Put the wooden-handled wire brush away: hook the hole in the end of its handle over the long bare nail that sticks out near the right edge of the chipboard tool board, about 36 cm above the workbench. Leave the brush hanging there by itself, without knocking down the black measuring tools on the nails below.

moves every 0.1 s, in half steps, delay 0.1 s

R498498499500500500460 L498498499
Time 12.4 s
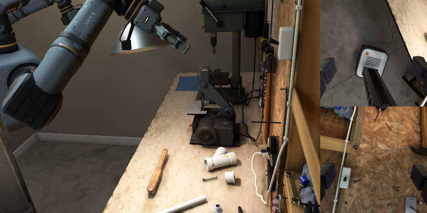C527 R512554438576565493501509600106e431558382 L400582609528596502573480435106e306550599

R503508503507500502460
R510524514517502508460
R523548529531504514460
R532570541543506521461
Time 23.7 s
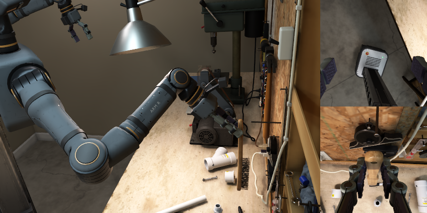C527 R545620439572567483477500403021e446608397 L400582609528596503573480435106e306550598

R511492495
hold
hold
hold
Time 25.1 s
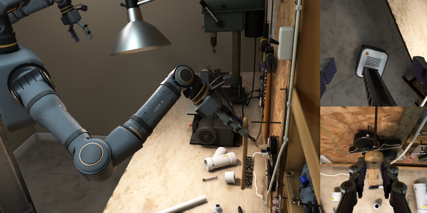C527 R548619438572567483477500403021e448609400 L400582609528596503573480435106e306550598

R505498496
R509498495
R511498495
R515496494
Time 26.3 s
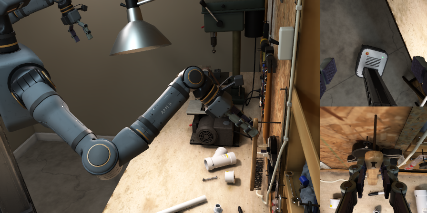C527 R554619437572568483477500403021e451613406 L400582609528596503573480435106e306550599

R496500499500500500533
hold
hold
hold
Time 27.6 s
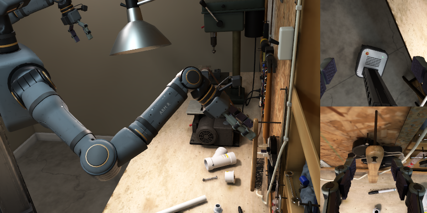C527 R552620437572567483477500403055e450613404 L400582609528596502573480435106e306550598

R430510530
R425510536
R427510537
R436508532
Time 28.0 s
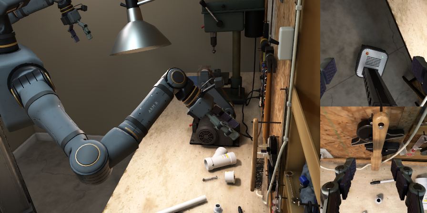C527 R540622443572567483477500403055e446609397 L400582609528596502573480435106e306550598

R448506523
R459504518
R475502507
hold
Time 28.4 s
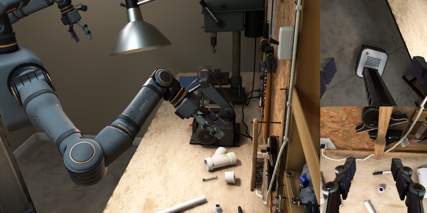C527 R532623447572567483477500403055e444606394 L400582609528596502573480435106e306550598

hold
R498498499
hold
hold
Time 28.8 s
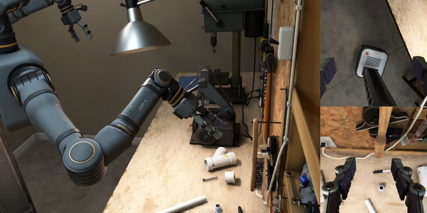C527 R531623447572567483477500403055e444605393 L400582609528596502573480435106e306550598

hold
hold
hold
hold
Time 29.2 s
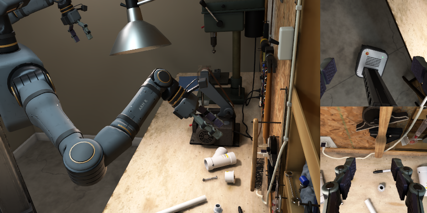C527 R531623447572567483477500403055e444605394 L400582609528596502573480435106e306550598

hold
hold
hold
hold
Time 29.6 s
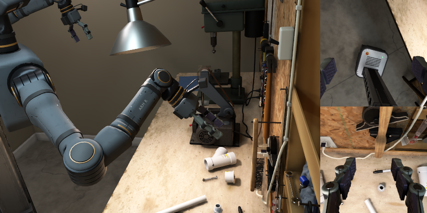C527 R531623447572567483477500403055e444605394 L400582609528596502573480435106e306550598

done
